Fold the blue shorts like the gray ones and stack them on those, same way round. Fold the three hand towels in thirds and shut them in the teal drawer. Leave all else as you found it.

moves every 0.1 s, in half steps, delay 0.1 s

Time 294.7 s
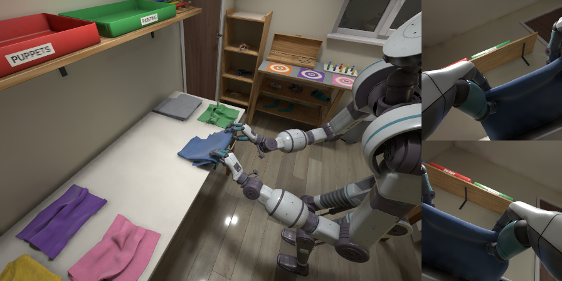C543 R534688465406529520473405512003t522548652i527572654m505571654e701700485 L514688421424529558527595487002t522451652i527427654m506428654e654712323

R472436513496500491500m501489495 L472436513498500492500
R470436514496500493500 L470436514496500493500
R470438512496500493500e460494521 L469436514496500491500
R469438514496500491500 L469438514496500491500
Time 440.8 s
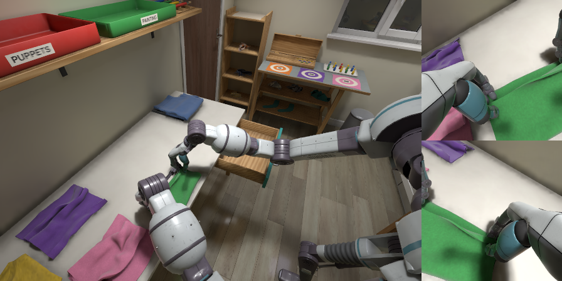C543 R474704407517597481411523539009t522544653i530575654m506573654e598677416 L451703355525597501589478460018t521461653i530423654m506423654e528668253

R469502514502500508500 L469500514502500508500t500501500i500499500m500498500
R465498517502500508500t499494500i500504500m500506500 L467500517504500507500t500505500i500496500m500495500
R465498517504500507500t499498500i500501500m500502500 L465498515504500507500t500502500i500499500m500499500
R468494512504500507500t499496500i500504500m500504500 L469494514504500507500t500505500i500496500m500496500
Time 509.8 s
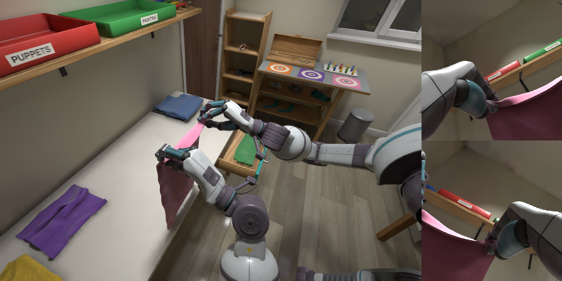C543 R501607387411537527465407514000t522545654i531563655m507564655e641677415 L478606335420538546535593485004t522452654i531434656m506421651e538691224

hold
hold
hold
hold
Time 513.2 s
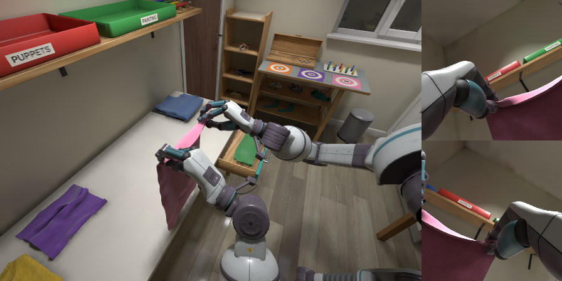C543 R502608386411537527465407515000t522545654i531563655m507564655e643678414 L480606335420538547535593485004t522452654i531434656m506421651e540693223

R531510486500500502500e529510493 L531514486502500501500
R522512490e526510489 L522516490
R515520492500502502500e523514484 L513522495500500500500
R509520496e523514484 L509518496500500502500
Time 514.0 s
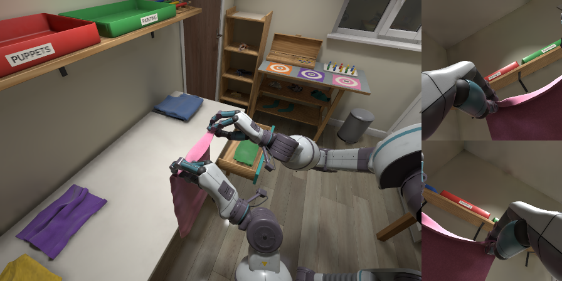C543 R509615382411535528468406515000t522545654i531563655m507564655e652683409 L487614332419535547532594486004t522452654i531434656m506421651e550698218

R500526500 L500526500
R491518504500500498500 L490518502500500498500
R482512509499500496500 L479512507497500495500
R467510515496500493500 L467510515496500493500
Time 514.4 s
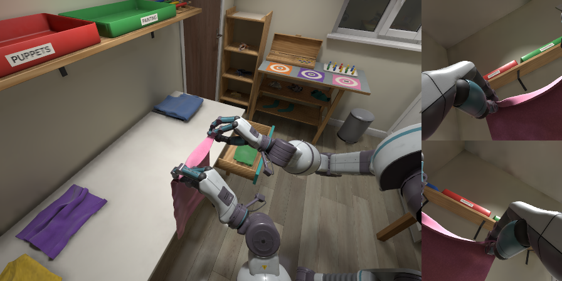C543 R509620382411535528468406514000t522545654i531563655m507564655e656686406 L487619332419535547532594486004t522452654i531434656m506421651e554700215

R455510518496500493500 L455510520496500493500
R448510522496500493500e456482524 L450510523498500492500e465484517
R446510522498500492500e458480523 L448510524498500492500e465482515
R446516524498500490500 L448516524496500491500
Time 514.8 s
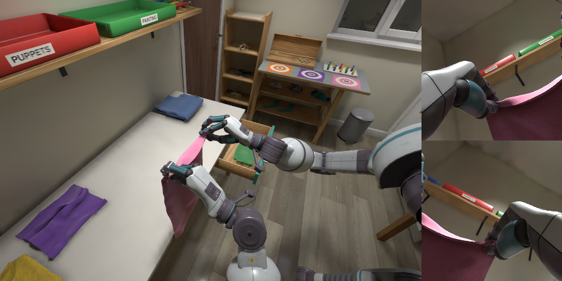C543 R501623386412540527464408517000t522545654i531563655m507564655e649684408 L479621335421540546537592484004t522452654i531434656m506421651e548697218

R448524524496498491500 L446524524496500491500
R444534525496498491500 L444536525496500491500
R440544526496500491500 L440544526496500491500e484492508
R437550527496500491500 L439552526496500491500e483490506
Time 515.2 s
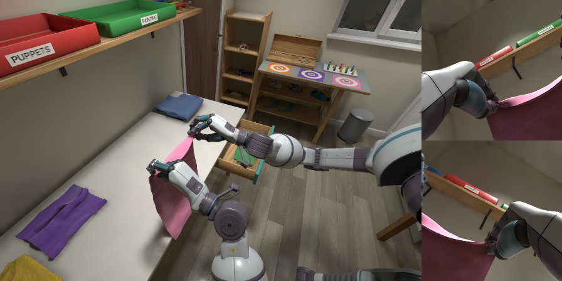C543 R489628391415546526458411519000t522545654i531563655m507564655e641682411 L467627340423546545543589482004t522452654i531434656m506421651e543695222

R437556527496500491500 L437556527496500491500e486492510
R437558527496500491500 L437558527496500493500t505461482e489494513
R437560528496500491500 L437560528498500492500e487494516
R437558528496500493500 L437560528498502490500e486494518
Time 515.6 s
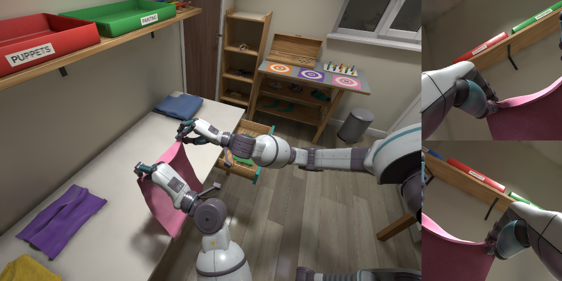C543 R476640397418552524452415522000t522545655i531563655m507564655e633682409 L454638346426552543548585479004t522452654i531434656m506421651e540693224

R437556527496500493500 L437556528496502491500e485490520
R439552526498500492500 L439554526496500493500e483490521
R440550526498500492500 L442552525496500493500
R442554525496500493500 L444554525496500493500
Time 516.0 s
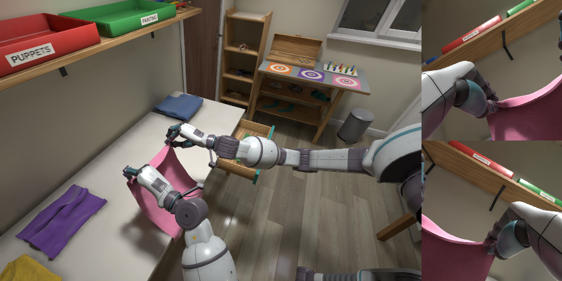C543 R462653403422558523447419523000t522545655i531563655m507564654e623682407 L440652352430558542554581477004t522451654i531434656m506421651e536691230

R442550525496500493500e460490496 L442548525498500492500
R442550523496500493500 L442552525498500492500
R442550525496500493500 L443550527496500493500
R442554525496500493500 L444554525496500493500
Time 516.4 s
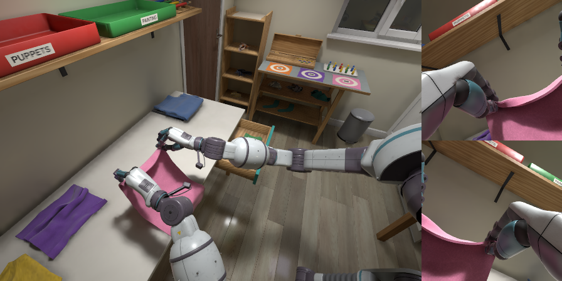C543 R451662408425562522443422525000t522545655i531562655m507564654e617680406 L429661357433562541558578475004t521451654i531434656m506421651e534689235

R442552523496500493500 L444552525496502493500e478480528
R444552523498500492500 L444552525498502492500e476478529
R444550525498500492500 L444552525498500492500e477478533
R444554525496500493500 L447554526496500493500e479478538
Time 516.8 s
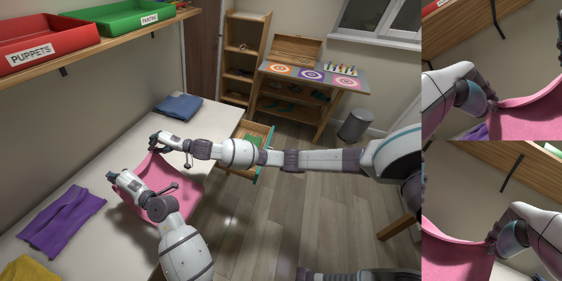C543 R438675413429567520438426527000t522545655i531562655m507564655e604678403 L416674363437567539562574473004t521451654i531434656m506421651e529684243

R448550522496500493500 L449548525497500495500e481478538
R466530513 L467530515497500497500e488484524
L489512505500500498500
hold
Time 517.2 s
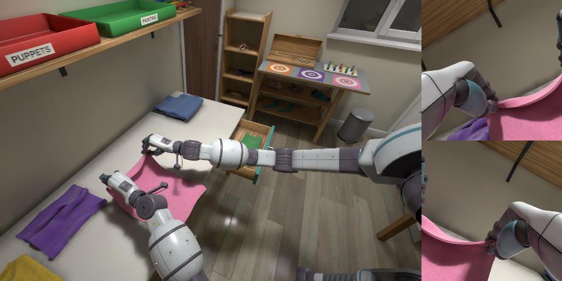C543 R429684417431570518435429529000t522545655i531562655m507564655e598676401 L407683367440571538565571471004t521451654i531434656m506421651e526681248

R504496499
hold
hold
R496504501 L498502500
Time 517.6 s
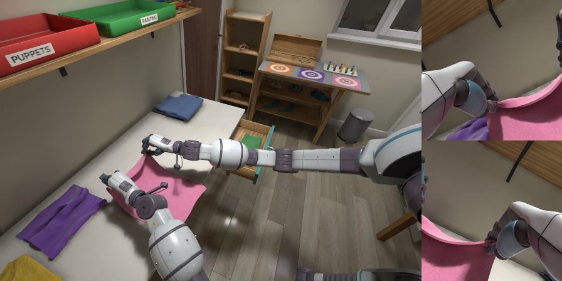C543 R430683417431570519435429529000t522545655i531562655m507564655e598676401 L408682367440570538565571472004t521451654i531434656m506421651e526681248

R496502499 L496502499
hold
hold
hold
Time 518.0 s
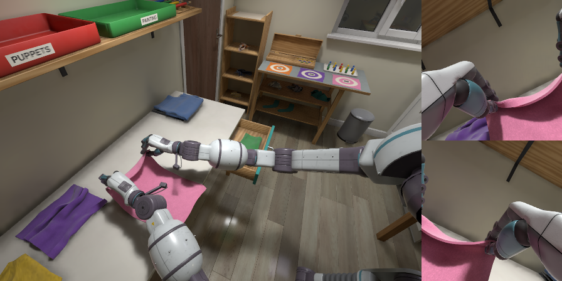C543 R429684417431570519435429529000t522545655i531562655m507564655e597676401 L407683367440570538565571472004t521451654i531434656m506421651e526681248

R513502495 L513500493
R526502489 L525500485
R535502485 L532500479
R537500482 L534498481
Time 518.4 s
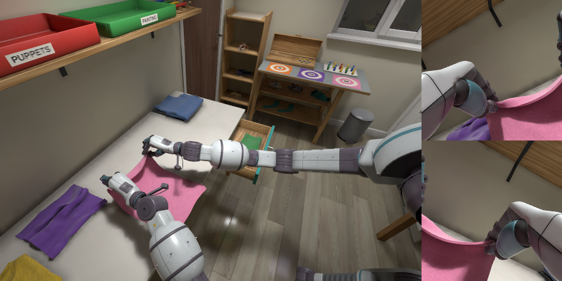C543 R432684416431570519435429529000t522545655i531562655m507564655e601678401 L410683365440570538565571472004t521451654i531434656m506421651e528683245

R541512481e539514507 L539510476
R544524478e544520503 L543524475
R545534474e545528491 L545534474
R546544472e546534480 L547542474
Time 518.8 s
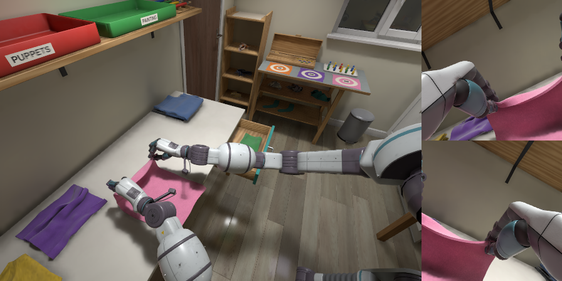C543 R441687411431570519435429529000t522545655i531562655m507564655e610682401 L419686360440570538565571472004t521451654i531434656m506421651e534689238

R545546474e545536476 L544548472
R543550475e545536474 L543550475
R538550478e541532473 L540550477
R534544481e536528472 L534544481
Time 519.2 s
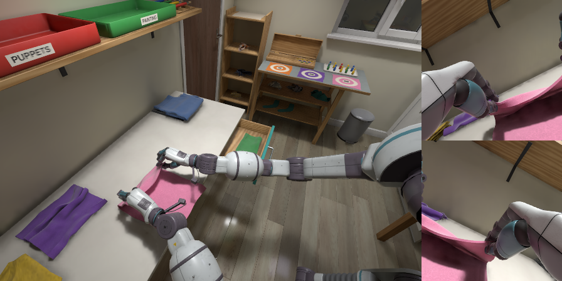C543 R451697406431570519435429529000t522545655i531562655m507564655e620689396 L428696354440570538565571472004t521451654i531434656m506421651e544696232

R531540484e531524476 L529540484
R526534487e528520480 L526534487
R520526491e521514484 L522526490
R516520492e517512487 L516520492
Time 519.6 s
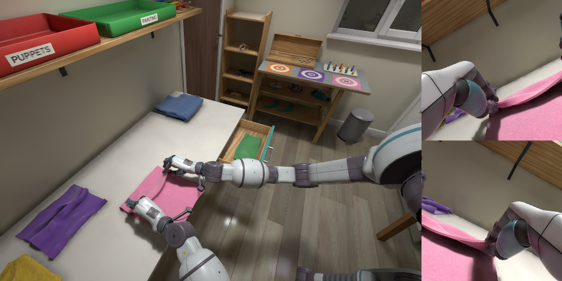C543 R456704403431570519435429529000t522545655i531562655m507564655e624693392 L433702351440570538565571472004t521451654i531434656m506421651e549699230

R509512496e510506491 L509512496
R503504497e503502497
hold
hold
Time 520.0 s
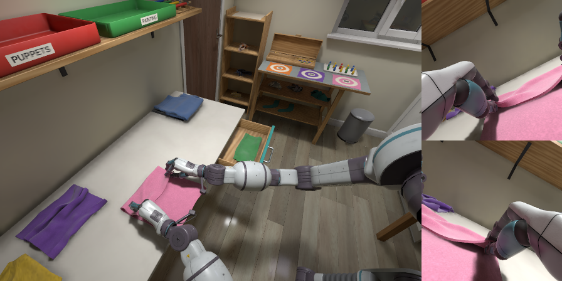C543 R458706401431570519435429528000t522545655i531562655m507564655e627695390 L436705350440570538565571472004t521451654i531434656m506421651e552700229

hold
hold
R500498500 L502498500
R502498500 L502496500
hold
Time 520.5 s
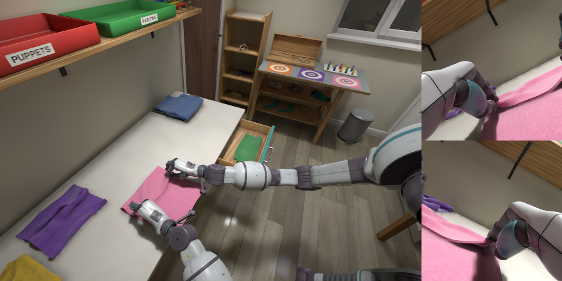C543 R458706401431570519435429529000t522545655i531562655m507564655e627694391 L436705350440570538565571472004t521451654i531434656m506421651e552700229

hold
hold
L505502495
L511504493
R502500500 L511504493
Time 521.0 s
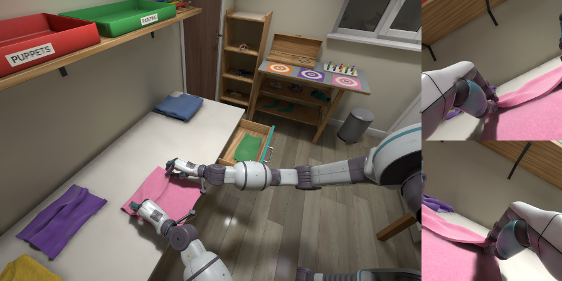C543 R459706401431570519435429529000t522545655i531562655m507564655e627694391 L436705350440570538565571472004t521451654i531434656m506421651e553700229

Rm500487493 L509502496i497530486m500501500
R502500500t503533487i498482492m499492495 L505500497t503471487i497522490m500502500
R500498500t501518494i499494497m499497498 L501498498498500500500t501489496i499504498m500506502e494498493
R500496500t500504499i500506500m500505500 L500494500t500506499i498493499m500504503e490496494
